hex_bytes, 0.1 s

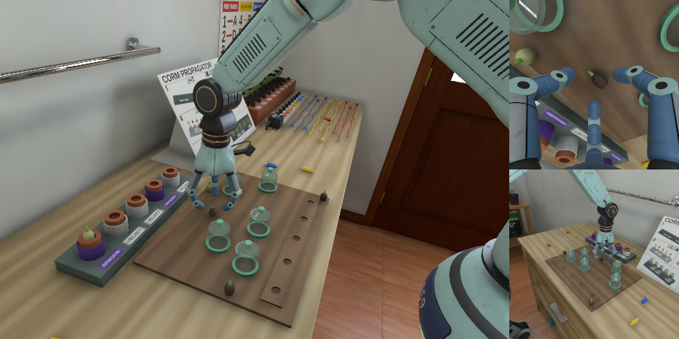R -50 434 600, 1 100 0, 6 0 -100, 52, tips 0 -34 146, 30 17 147, -29 17 146. Base. Camera 481, 5 49 87, 99 -11 0

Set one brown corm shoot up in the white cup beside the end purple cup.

7FD7FF84E800800800A2E800800800800800800800800800800800800
